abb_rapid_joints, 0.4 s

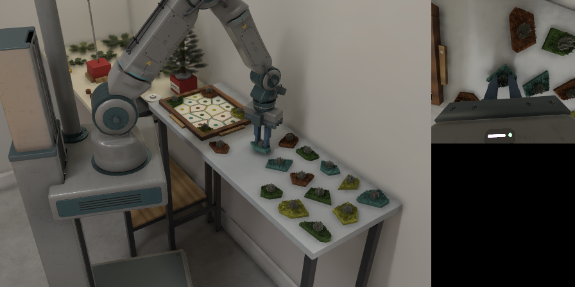R joints -2 33 9 118 -11 29 -22, 495 71 818, 1 0 -100, 65 -76 1, 21. Torso joints 480. Camera 96 -1091 1621, 17 81 -55, 98 -21 -1
MoveAbsJ [-1.9,33.0,9.1,118.5,-10.7,29.0,-21.7], vmax, fine, tool0;
g_MoveTo 21.3;
Set_torso [479.7];

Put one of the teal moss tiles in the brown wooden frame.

MoveAbsJ [-8.0,28.0,9.4,117.5,-7.8,35.0,-12.8], vmax, fine, tool0;
g_MoveTo 18.4;
